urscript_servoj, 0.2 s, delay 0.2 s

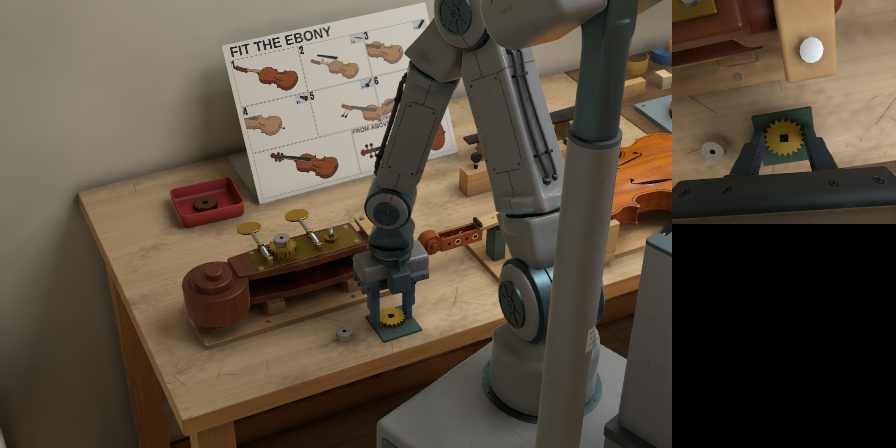R joints 21 26 20 142 -38 15 -121, 370 -13 18, 1 -1 -100, -40 -92 1, 45. Torso joints 495. Base. Camera -615 969 1173, 61 -54 -57, -68 -74 -3
servoj([0.3595, 0.4603, 0.3569, 2.4841, -0.6664, 0.2701, -2.1199])
rq_move(152)
set_torso([0.495])
set_base([0.000, 0.000, 0.0000])

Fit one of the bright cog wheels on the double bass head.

servoj([0.5020, 0.3727, 0.5175, 2.4753, -0.5398, 0.3805, -2.2297])
rq_move(175)
